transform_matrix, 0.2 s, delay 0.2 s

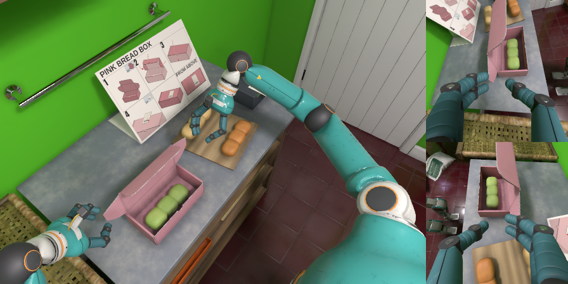R 602 -197 198, 8 62 -78, 99 1 10, 28, tips 0 -23 145, 12 22 146, -12 22 147. L 620 179 218, 22 -64 -74, -96 0 -28, 28, tips 0 23 145, 12 -22 147, -12 -22 147. Base. Camera 224 245 916, 37 -48 -79, -79 -61 0
right matrix: -0.070 0.995 0.077 0.602 0.781 0.007 0.625 -0.197 0.621 0.104 -0.777 0.198; gripper: 0.028; thumb: 0.000 -0.023 0.145; index: 0.012 0.022 0.146; middle: -0.012 0.022 0.147
left matrix: -0.181 -0.960 0.216 0.620 -0.769 0.001 -0.639 0.179 0.613 -0.281 -0.738 0.218; gripper: 0.028; thumb: 0.000 0.023 0.145; index: 0.012 -0.022 0.147; middle: -0.012 -0.022 0.147
base: 0.000 0.000 0.000

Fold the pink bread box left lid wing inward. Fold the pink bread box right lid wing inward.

right matrix: -0.072 0.994 0.081 0.648 0.783 0.005 0.622 -0.192 0.618 0.108 -0.778 0.203; index: 0.012 0.021 0.146
left matrix: -0.061 -0.994 0.096 0.648 -0.788 -0.011 -0.616 0.182 0.613 -0.113 -0.782 0.200
